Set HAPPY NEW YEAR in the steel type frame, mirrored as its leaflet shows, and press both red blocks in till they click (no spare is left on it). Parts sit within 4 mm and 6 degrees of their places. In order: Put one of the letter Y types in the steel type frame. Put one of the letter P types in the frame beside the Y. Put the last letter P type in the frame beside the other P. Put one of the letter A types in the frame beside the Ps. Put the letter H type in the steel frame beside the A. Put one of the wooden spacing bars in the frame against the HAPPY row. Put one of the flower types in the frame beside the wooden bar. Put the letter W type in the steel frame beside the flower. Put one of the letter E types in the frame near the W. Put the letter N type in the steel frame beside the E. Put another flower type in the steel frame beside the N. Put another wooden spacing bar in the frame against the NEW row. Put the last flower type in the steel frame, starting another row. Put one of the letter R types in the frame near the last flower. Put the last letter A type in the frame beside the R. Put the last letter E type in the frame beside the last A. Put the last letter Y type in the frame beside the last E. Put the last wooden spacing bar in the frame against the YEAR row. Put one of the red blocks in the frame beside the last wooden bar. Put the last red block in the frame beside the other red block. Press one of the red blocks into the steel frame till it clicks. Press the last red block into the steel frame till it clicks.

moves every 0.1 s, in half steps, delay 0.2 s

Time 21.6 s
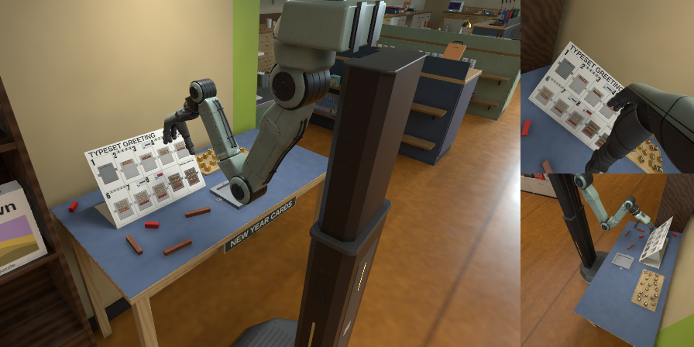C531 R433637530500600500421500562115t519487648i527625649m505626650r484626645e499646478

hold
Rm500498500
Ri497500500m500477498r500488501
Ri495500500m501448482r500451492
Ri493500499m502436455r502430465
Rm502454450r503441438
Rm502481465r504473445
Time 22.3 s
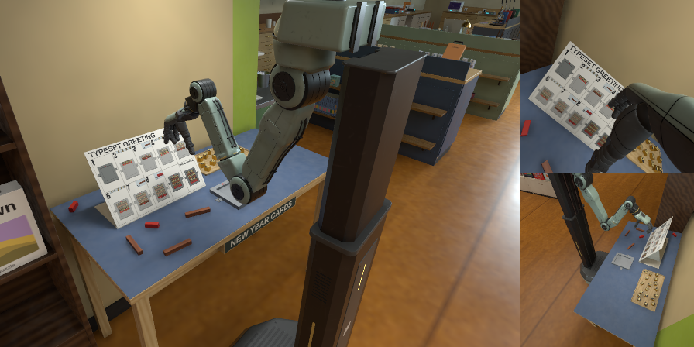C531 R433637530500600500421500561091t519487648i522623649m506572630r483575635e499646478

hold
Rm500498492r500500491
Rm500500494
Rm500500496 B500500499
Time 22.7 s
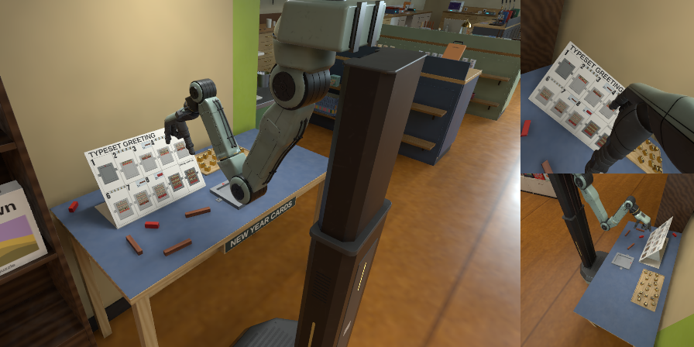C531 R433637530500600500421500561080t520487647i520621650m508553594r487548580e499646478

B500500496
B500500491
B500500487
B500500483
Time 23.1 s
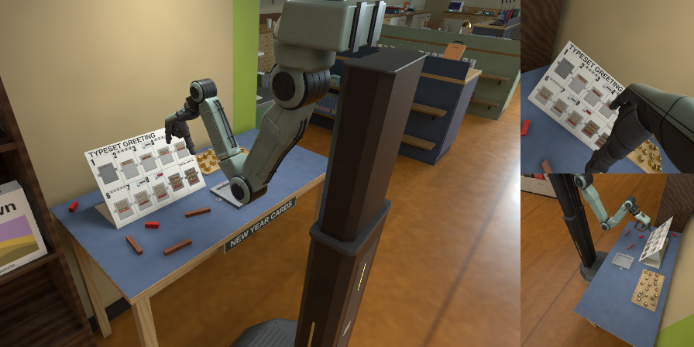C531 R434637532500600500422500562080t520487647i520621650m508553590r487548580e500646478

B500500479
R501500501 B500500475
B500500472
B500500468
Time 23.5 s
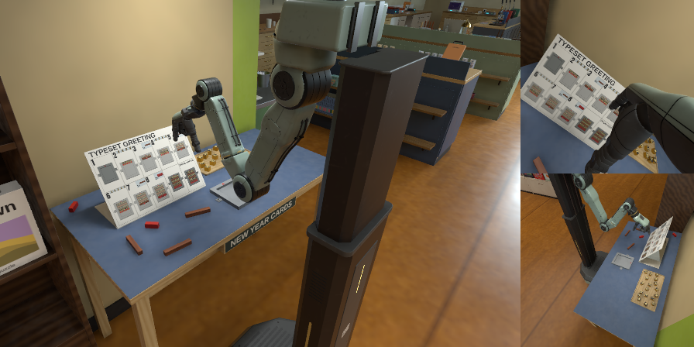C531 R440637539500600500426500567080t520487647i520621650m508553590r487548580e502646481

B500500464
B500500460
B500500457
B500500454
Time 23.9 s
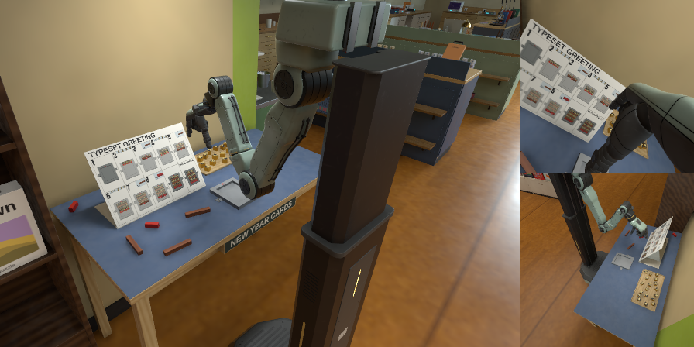C531 R452637549500600500434500575080t520487647i520621650m508553590r487548580e508646485

B500500451
B500500448
R502500501 B500500445
B500500443
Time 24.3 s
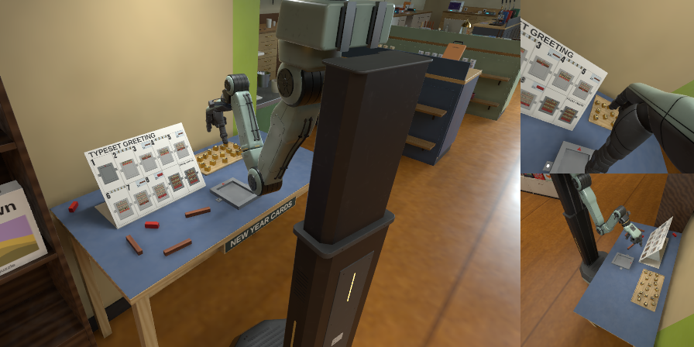C531 R470637562500600500446500584080t520487647i520621650m508553590r487548580e515646490

B500500441
B500500438
B500500436
B500500435
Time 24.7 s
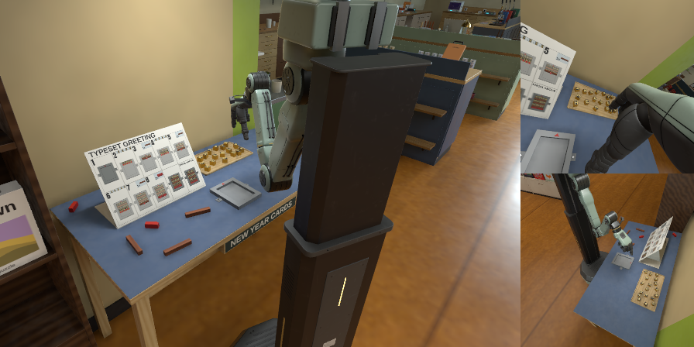C531 R494637574500600500462500593080t520487647i520621650m508553590r487548580e525646495

B500500434
B500500432
B500500431
B500500430
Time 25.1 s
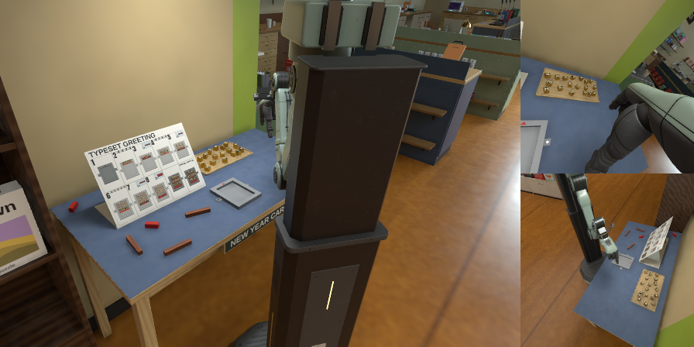C531 R523637581500600500482500598080t520487647i520621650m508553590r487548580e538646498

B500500430
B500500429
B500500430
B500500430
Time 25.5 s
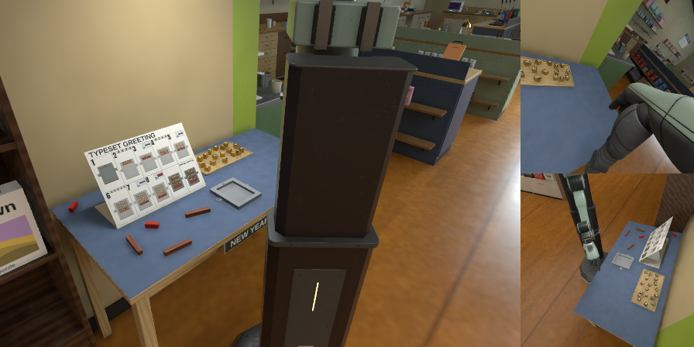C531 R555637582500600500504500600080t520487647i520621650m508553590r487548580e551646498

B500500431
B500500431
B500500432
B500500434
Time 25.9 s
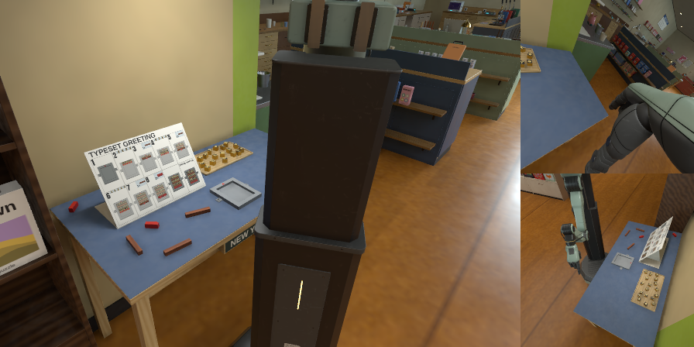C531 R586637577500600500525500597080t520487647i520621650m508553590r487548580e563646495

B500500435
B500500437
B500500438
B500500440
